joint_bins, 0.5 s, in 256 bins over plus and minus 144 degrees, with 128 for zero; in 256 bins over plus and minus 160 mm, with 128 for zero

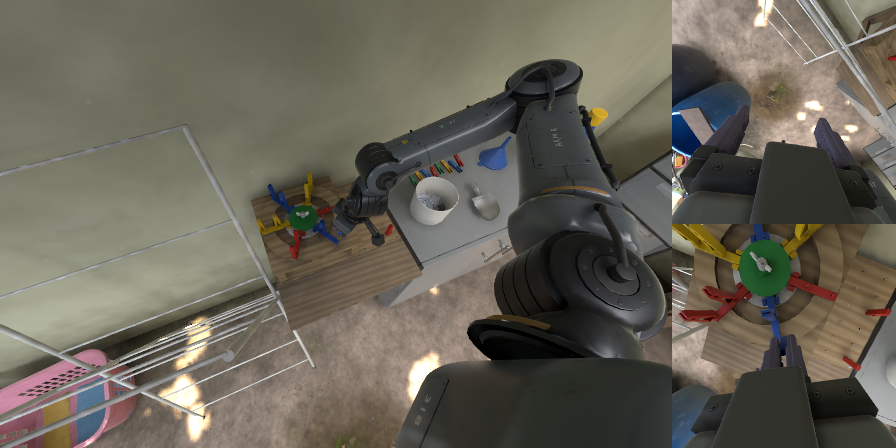R joints 89 77 -114 129 -56 -31 136, 390 -341 181, 35 -1 -94, -3 -100 0, 11. L joints 167 46 -126 128 -82 53 159, 320 250 554, 0 0 -100, 0 -100 0, 94. Torso joints 528. Base. Head -55 62. Camera 197 -53 834, 27 -39 -88, -82 -58 0

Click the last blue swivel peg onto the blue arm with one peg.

126 125 128 127 129 126 130 1 128 128 128 128 128 128 128 255 128 128 128 128 128 128
